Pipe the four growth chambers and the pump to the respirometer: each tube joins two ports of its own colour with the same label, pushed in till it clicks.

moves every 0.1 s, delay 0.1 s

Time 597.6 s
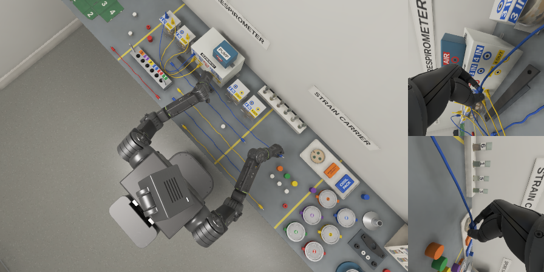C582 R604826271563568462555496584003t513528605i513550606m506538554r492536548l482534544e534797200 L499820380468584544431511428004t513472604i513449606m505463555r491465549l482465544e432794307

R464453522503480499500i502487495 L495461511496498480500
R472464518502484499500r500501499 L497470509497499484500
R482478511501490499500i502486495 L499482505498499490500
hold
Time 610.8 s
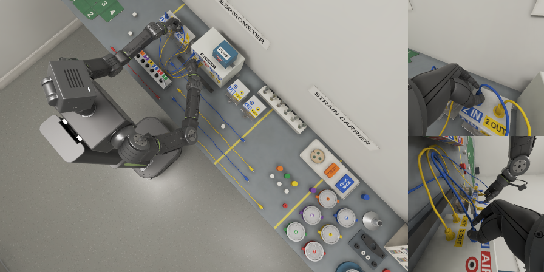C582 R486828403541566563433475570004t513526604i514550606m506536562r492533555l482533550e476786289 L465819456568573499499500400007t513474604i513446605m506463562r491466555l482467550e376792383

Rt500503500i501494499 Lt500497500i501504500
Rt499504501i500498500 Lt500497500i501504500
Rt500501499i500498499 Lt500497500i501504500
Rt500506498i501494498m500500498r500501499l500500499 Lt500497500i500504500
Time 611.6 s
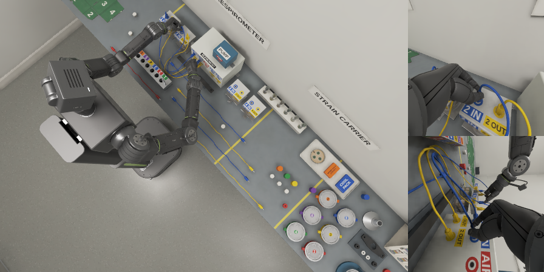C582 R486828403541566563433475570000t513529605i514544606m506536560r492533553l482533548e476786289 L464819456568573499499500400000t513470605i513453606m506463562r491466555l482467550e376792383

R500498500t500508498i501492497m500500498r500501498 L499500499r500500497
R502497501m500501498l500501498 L499502499m500500497l501500498
R504497504 L499506499r500500498l501499498
R507497506i502491497r499501499e507491510 L498510499m500500497r500500498
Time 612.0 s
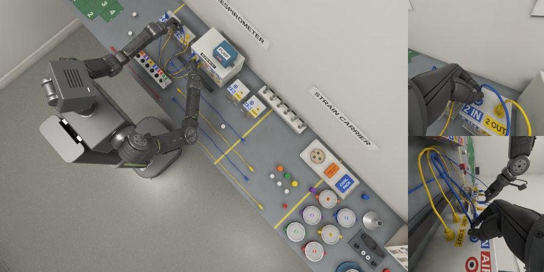C582 R486828403541566563433475570000t513529605i514543606m506537557r492534551l482533546e476786289 L464820456568573499499500400000t513469604i514454605m506463559r491466552l482467547e376792383

R508498507t500510497m500500499r499501498l500501499e507491510 L499511499r500500498l500500498
Ri502490496m500500498e505493508
R506499505t499512496i501489496m500500498r500501498l500501498 L500510500m500500498r500499498l500500498
Rm500500498
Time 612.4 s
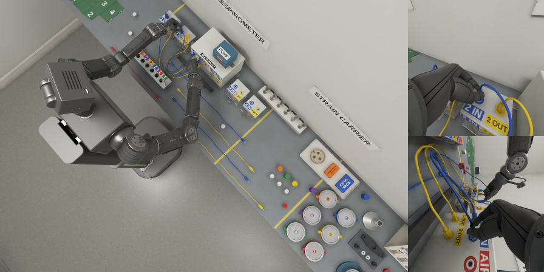C582 R487827404541566563433475570000t515529605i515543606m506537555r491535549l482535544e478784291 L464820455569573500499500400000t515469605i515454605m506463556r491466550l482466545e376792383

hold
Rr500500499 Lm500499498r500499498l500499499
hold
R504499503 L502510500
R503499502 L502512500
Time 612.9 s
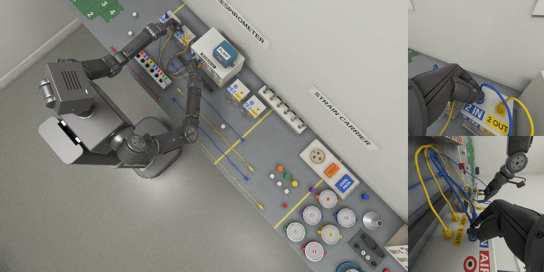C582 R487827404541567563433475570000t515529605i515543605m506537553r491536547l481535543e478784291 L463820455569572500499501400000t515469605i515454605m506462553r491465548l482465543e376792383

L502514500
L502514500
R503499502
L502513500
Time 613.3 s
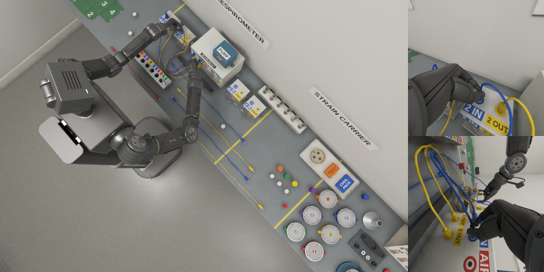C582 R487827404541566563433475570000t515529605i515543605m506537553r491536547l481535543e478784291 L464821456569572500499501400000t516469605i515455605m506462553r492465547l482465543e376792383

hold
hold
hold
hold
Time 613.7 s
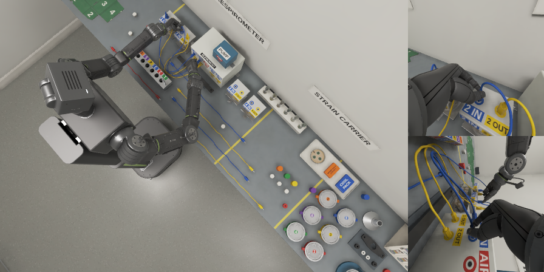C582 R487827404541566563433475570000t515529605i515543605m506537553r491536547l481535543e478784291 L464821456569572500499501400000t517469605i515455605m506462553r492465547l482465543e377792384

L500512499
hold
L499512498
hold
L500512497
L502512497
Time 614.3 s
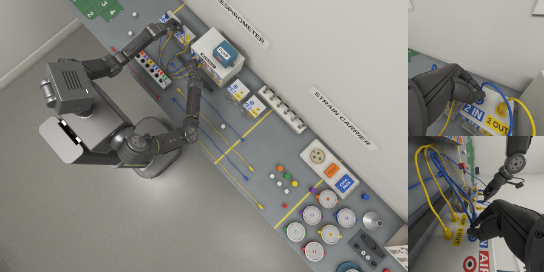C582 R487827404541566563433475570000t515529605i515543605m506537553r491536547l481535543e478784291 L464821456569572500499501400000t517469605i515454605m506462553r492465547l482465543e376792383

hold
R503500502 L503512499
L502512500
L501512501
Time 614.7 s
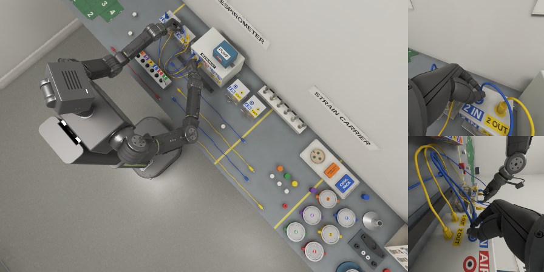C582 R487827404541566563433475570000t515529605i515543605m506537553r491536547l481535543e478784291 L464822455569572500499501400000t516469605i515455605m506462553r492465547l482465543e377792383

hold
L500509500
L500509499
hold
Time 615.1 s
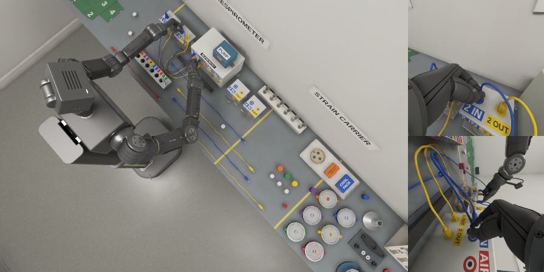C582 R487827404541566563433475570000t515529605i515543605m506537553r491536547l481535543e478784291 L464822456569572500499501400000t516470605i515455605m506462553r492465547l482465543e377792383

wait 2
R506500505 L501504499
R508500508 L500499499
R509499509 L501499499
R509498509
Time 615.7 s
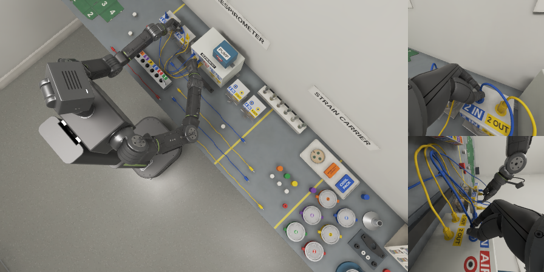C582 R488827405541567563433475570000t516528605i515542605m506537553r491536547l481535543e478783292 L464822455568573499499500400000t515469605i514454605m506462553r492465547l482465543e377792383

hold
R506498505
L501501500
hold
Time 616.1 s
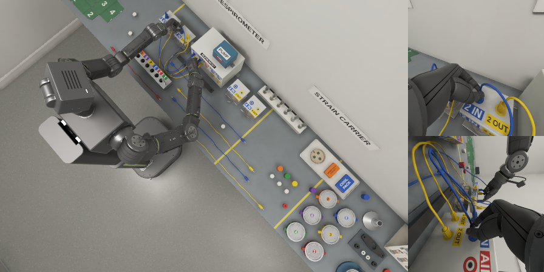C582 R488827406540567562433475570000t517528605i515541605m506537553r491536547l481535543e478783293 L464821455568573499499500400000t514469605i514454605m506462553r492465547l482465543e377792383

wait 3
R503498500 L501500500
R500498496m500501499 Lr500499500
R499499495t496509497i500497498m500500501r500500501l500500501 L501499499t499495498i500505498m500500502r500500501l500500501
R499499494t496500499i499507500m500500505r500499505l500499502 L500498498t498503500i499496500m500501505r500501503l500501503
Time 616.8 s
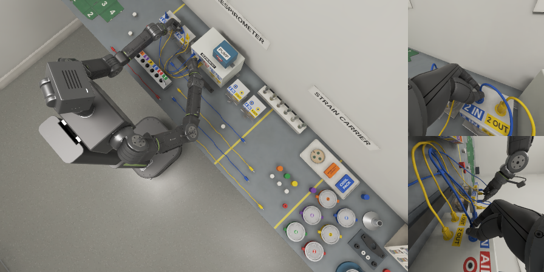C582 R488827406541567562433475570000t517528605i515541605m506538553r491536547l481535543e478783292 L464821456568573499499500400000t514469605i514454605m506462553r492464547l482465543e377792383

R499498495t496494499i498514500m500499509l501498506 L500497498t498507500i498490501m500503507r500501505l501502506
R498497495t497493500i498515500m500499507r500499506l501499504 L499496498t499508500i499489501m500501506r500501504
R495495492t498494500i499512499m500500502r500499504l500500502 L494489498i499492500m500500504
R493492487500501500500t499498500i499504500m499500501l500500501 L488482497502500499500i500497500r500500502
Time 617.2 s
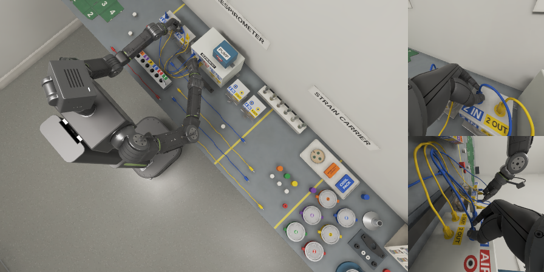C582 R488827405541566563433475570008t513524604i513553605m506537561r492534553l482533548e478784290 L465821456568573499499500400008t513475605i513446606m506464560r492466552l482467548e376792383

R493487475498503501500l500500501 L478470492507502499500t500501500m500500502l500500501
R496483463497506502500 L470462486512503499500r500500502l500500501
R504482453495509503500i500499500m500500501l500500501 L468462480517505500500
R511484449494512503500 L470467475520506500500e458511486
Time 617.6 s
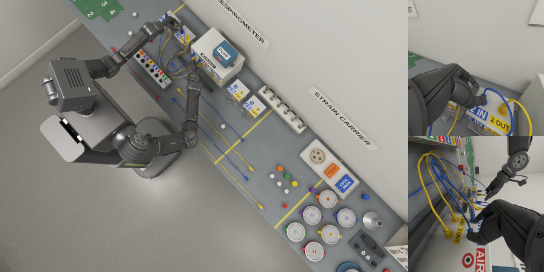C582 R486824399542568561435475572012t512522604i512558605m505536562r492534555l482534549e476788283 L459814454568573502498505400013t513478605i513443606m506464562r492466554l482467550e370794382

R518488449493514503500 L474477473523506502500e460510482
R522492450493516503500 L477485471524506503500
R523495451493517503500 L480492470524505504500
R524497451493518502500 L481497470524504506500
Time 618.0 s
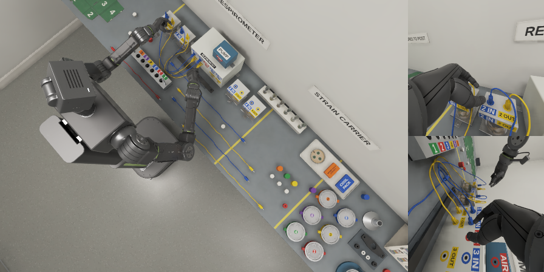C582 R490820383546573550446478581012t512522604i512557605m505536562r492534555l482533549e472792270 L450805447568572515492527404013t513478605i513443606m506464562r492466555l482467550e358798376

R523499451492520502500 L481501469523502509500
R523500452492521501500 L481505469521501512500
R522502453492522501500 L482509471519499514500
R520504454492523500500 L482513472517497516500
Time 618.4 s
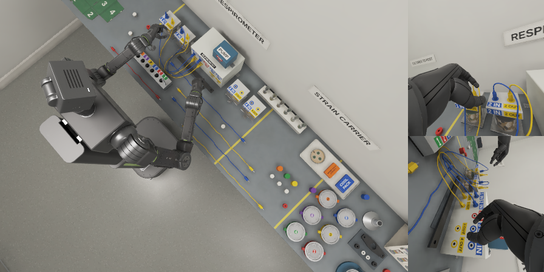C582 R498820367553578534464484592012t512522604i512557605m505536562r492534555l482533549e468794260 L444805438562572531485549414013t513478605i513443606m506464562r492466555l482467550e350801366

R518505455493523499500 L483516475515496519500e493505469
R517506457493523498500 L483517476513495520500e491502478
R515507459493523498500 L483518478511495522500e489500489
R514508461494522498500 L484519480510495522500e491499492
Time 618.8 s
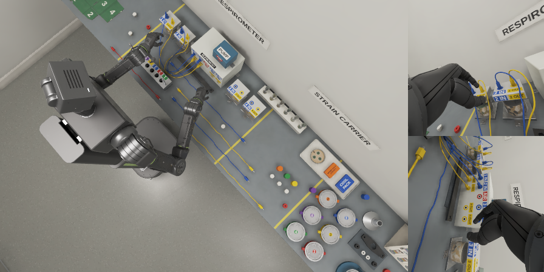C582 R504821353559579515487491599012t512522604i512557605m505536562r492534555l482533549e461796254 L439810431547576545478559423013t513478605i513443606m506464562r492466555l482467550e348802356

R513509463494521497500 L485519483508496522500
R512509466495520497500 L486519486506496521500
R509508473496516497500 L489515489504497517500
R506507480497512498500 L492511492502498513500
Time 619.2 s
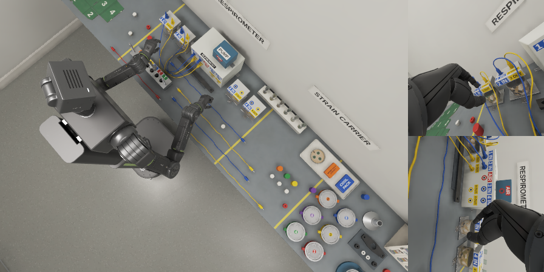C582 R509823340562578496510497599012t512522604i512557605m505536562r492534555l482533549e453798251 L433816425526580554467560427013t513478605i513443606m506464562r492466555l482467550e345802353

hold
hold
hold
R499500499 L499500499
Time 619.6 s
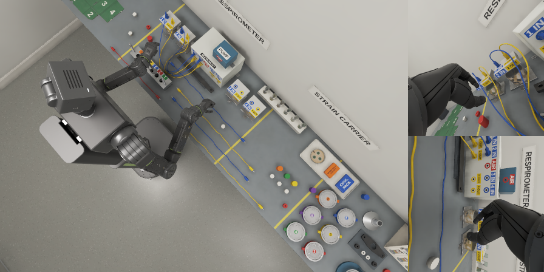C582 R511825335563577488520499598012t512522604i512557605m505536562r492534555l482533549e450799251 L431819424516581556462558428013t513478605i513443606m506464562r492466555l482467550e345802352

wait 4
L499500500
hold
hold
L499500500 B500497500
B500489500
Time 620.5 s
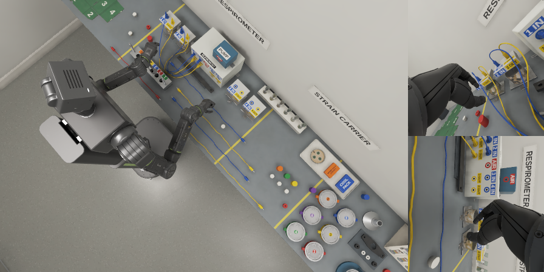C582 R511825335563577487520500598012t512522604i512557605m505536562r492534555l482533549e449799251 L431819424516581556462557428013t513478605i513443606m506464562r492466555l482467550e345802352

B500478500
B500466500
B500455500
B500447500
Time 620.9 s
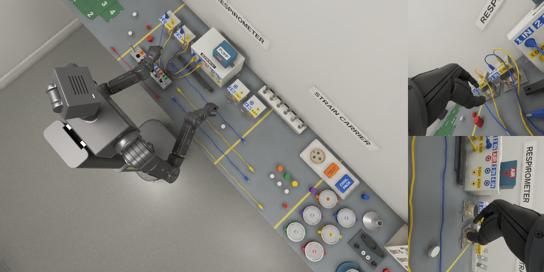C582 R518825328563577487520500598012t512522604i512557605m505536562r492534555l482533549e455799245 L438819416516581556462557427013t513478605i513443606m506464562r492466555l482467550e351802346

B500441500
B500438500
B500438500
B500440500
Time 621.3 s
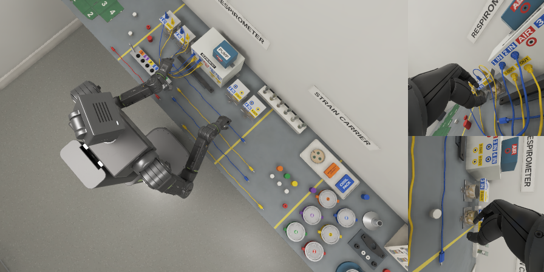C582 R535825309563577487520500598012t512522604i512557605m505536562r492534555l482533549e472799227 L455819398516581556462557428013t513478605i513443606m506464562r492466555l482467550e367802329

B501444500
B501450500
L498500501500500500500 B500459500
B499469500
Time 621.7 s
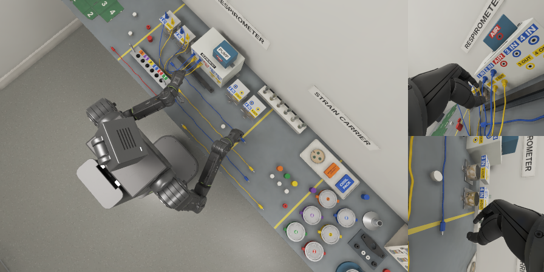C582 R552825292563577488520500598012t512522604i512557605m505536562r492534555l482533549e488799210 L472819381515581556462557428013t513478605i513443606m506464562r492466555l482467550e384802311

B500481500
B500492500
hold
hold
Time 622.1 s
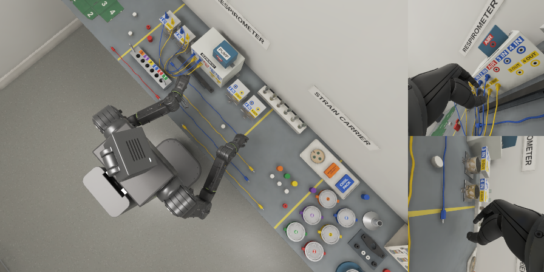C582 R556825287563577488520500598012t512522604i512557605m505536562r492534555l482533549e494799203 L476819376515581556462557428013t513478605i513443606m506464562r492466555l482467550e390802305

hold
hold
hold
hold
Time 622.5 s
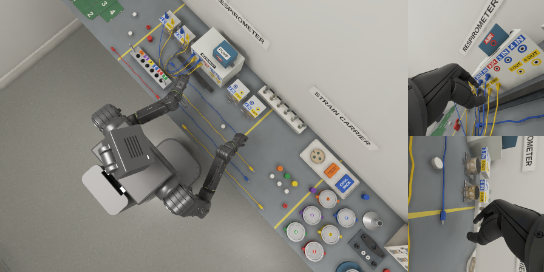C582 R556825288563577487520500598012t512522604i512557605m505536562r492534555l482533549e494799203 L475819376516581556462557428013t513478605i513443606m506464562r492466555l482467550e390802305

hold
R499498499
R501494496500502500500 L495498497502500502500
R504490491499505499500 L491498492504500505500
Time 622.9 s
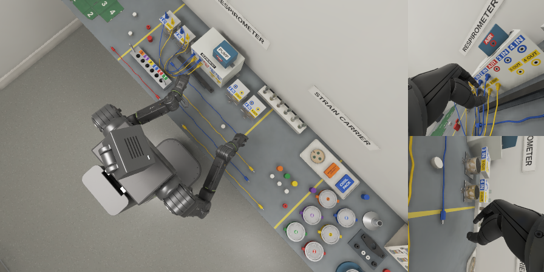C582 R556825287563577487520500598012t512522604i512557605m505536562r492534555l482533549e494799203 L475819376516581556462557428013t513478605i513443606m506464562r492466555l482467550e390802305

R509491483499511499500 L485503486507501510500
R513495475498515498500 L480510481509501515500
R515502470498518498500 L478516480510501519500
R515507468497519497500 L479521481509500522500
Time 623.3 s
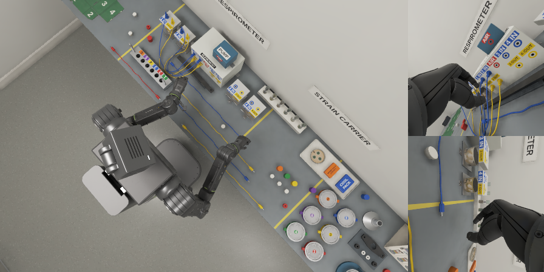C582 R559823282562576480531501595012t512522604i512557605m505536562r492534555l482533549e493800203 L471820372507578562455558432013t513478605i513443606m506464562r492466555l482467550e387802302

R515511469497519497500 L483523484507500524500
R514514469497518497500 L487523487505499524500
R512516469497517497500 L490522491501499525500
R511517469497516496500 L493521495498499524500
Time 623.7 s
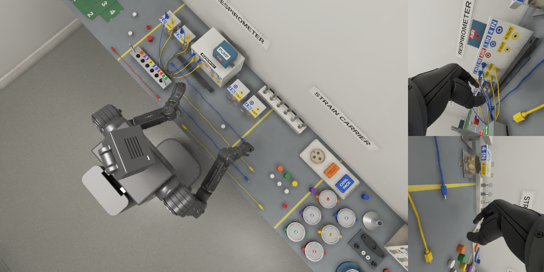C582 R564826272558574466549502587012t512522604i512557605m505536562r492534555l482533549e489801204 L465827368488573568441550436013t513478605i513443606m506464562r492466555l482467550e385801299

R510518470498515496500 L495520500495500524500
R509519471498514496500 L496519503493500524500
R509521472498513496500 L497519506491501523500e516503513
R508523472498513496500 L498520507490501523500
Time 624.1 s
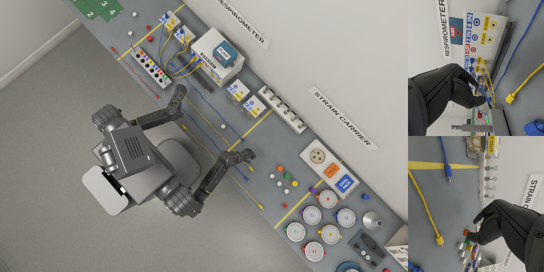C582 R567832262555571455562502578012t512522604i512557605m505536562r492534555l482533549e485801204 L463834367469570564431530434013t513478605i513443606m506464562r492466555l482467550e388802299

R507529473498512496500 L498524508490501521500
R506532475498510496500 L498528508490500519500
R504532482499507497500e499500501 L498528507492500514500
R502527488e503499500 L499524504495500509500
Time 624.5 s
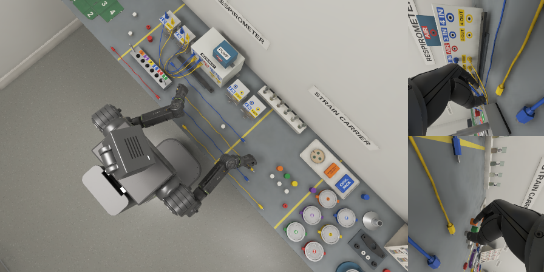C582 R569841254551567447572501570012t512522604i512557605m505536562r492534555l482533549e482802205 L462841370454568557427506433013t513478605i513443606m506464562r492466555l482467550e394803303

R501517494500502499500e504499499 L499516502
hold
hold
hold
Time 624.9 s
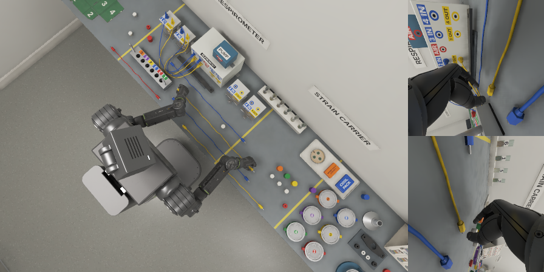C582 R570847252551567445574500568012t512522604i512557605m505536562r492534555l482533549e482802205 L462846371450567555426500432013t513478605i513443606m506464562r492466555l482467550e397803305

hold
R499505499 L499506499
R499511498500501500500 L499512498500501500500
R498517498 L500518498
R498519499 L500519498
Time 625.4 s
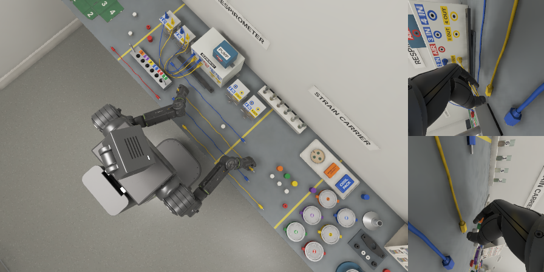C582 R570848252550567445574500568012t512522604i512557605m505536562r492534555l482533549e482802205 L462848371450567555426500433013t513478605i513443606m506464562r492466555l482467550e397803305

R498517499e504501503 L500517499499501500500e502500505
R499513500e506500500 L499513499e500499508
R500508499e506499499 L499508500
Rt501500500e504499499
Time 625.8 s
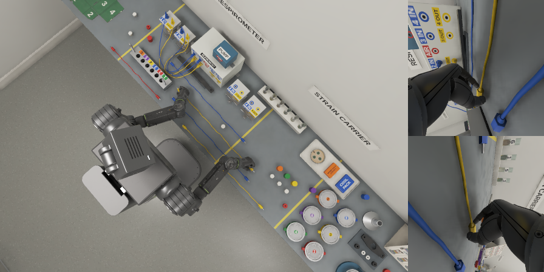C582 R570854252550567445574500567012t512522604i512557605m505536562r492534555l482533549e483802206 L462854370450567555425500433013t513478605i513443606m506464562r492466555l482467550e398803306

L499503500500500500500
Rt501502500i500498500l501499501 Lt501497500i501505500
Rt501504500i500496500 Lt501495500i501507500
Lt501494500i501508500
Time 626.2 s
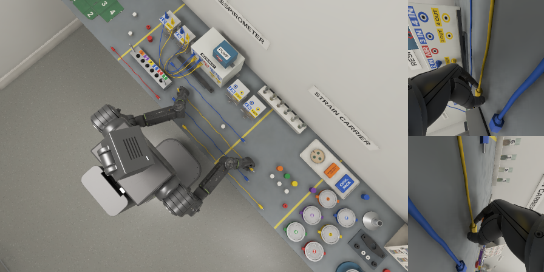C582 R570854252551567445574499567011t511522604i512557605m505536562r492534555l482533550e484802206 L462854370451567556425500434012t512478605i512443606m506464562r492466555l482467550e398803307

Rt502504500i501495500 Lt501495500i501509499
Rt501504500i501495500 Lt501495500i502511499
Rt501504500i501494500 Lt501495500i502512499
Rt501504500i501493499 Lt501498499i502511498
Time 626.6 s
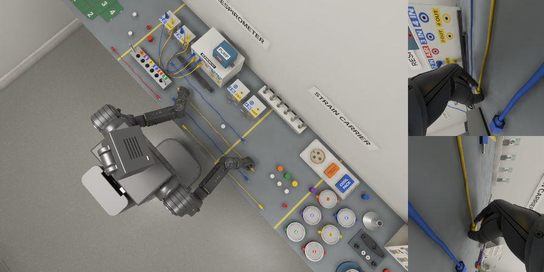C582 R570854252551567445574499567007t512526604i512555606m505536562r492534555l482533550e484802206 L462854370451567556425501434005t512472605i512445607m506464562r492466555l482467550e398803307

Rt501504500i501492499 Lt501494498i502512496m499500499
Rt501501500i501494499 Lt502490496i503516494m500500498r500500498l500500498
Rt502505498i502490497m500500499r500500499l500500499 Lt501487496i503519493m500500497l501500498
Rt502510496i503486495m500500497r500500497l500500498 Lr500500498
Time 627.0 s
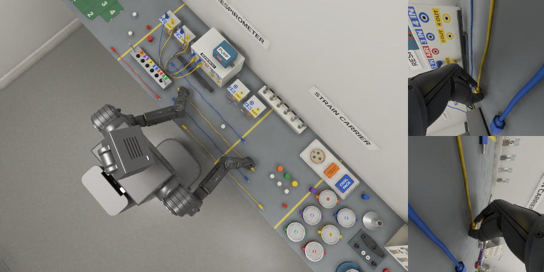C582 R570854252551567445574499567004t512528605i512554606m505536562r492534555l482533550e484802206 L462854370451567556425501434003t512471604i513447607m505464562r492466554l482467549e398803307

Rt502511496i503484495 Lt501490497m500500497r500500498l501500498
Rm500500497l501500498 Lr500500498
Rm500500497r500500498l501501498 Lm500500497r500500498l500500498
R498503498r500500498
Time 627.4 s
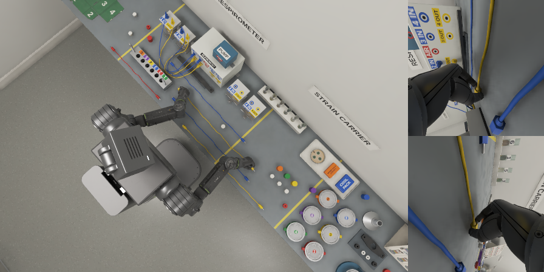C582 R570854252551567445574499567001t512531603i513554606m505537559r492534553l482533548e484802206 L462854370451567556425501434002t512470604i513448607m506463558r492466552l483467547e398803307

R498499498m500500497r500500498l500500498 L497500499m500500497r500500498l500500498
R498492498 L497495499
R499478499501500501500m500500498r500500498l500500498 L497486499499501501500
R499462500503500501500t500510497m500500498r500500498 L498475499499502501500t501489496m500499498r500499498l500499499
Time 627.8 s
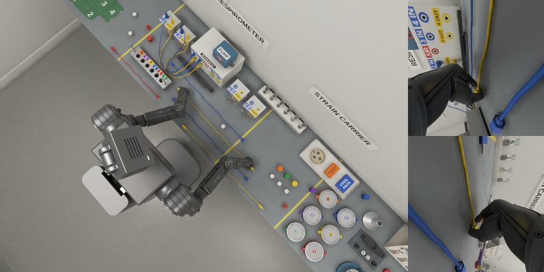C582 R570853252550567445574499567002t513530604i513552606m505537556r492533550l482533546e484802206 L462854370451567556425500434002t513471604i513449606m506463555r492466550l482467545e398803307

R499447502506500501500t500507498i501491497m500500498r500501498l500501498 L499465498500505501500t500491497i502511497
R499437504509500501500t500504499i500495498m500501499l500501499 L499460496500507501500t499494498i501507498
R500432508514499501500t500506498i500494498r500502500 L500458495499511502500t500492498i501508498m500500501r500499500l500499500e484498500
R501432512517499500500t500508498i501493498 L502460495499514502500t500490497e485498497
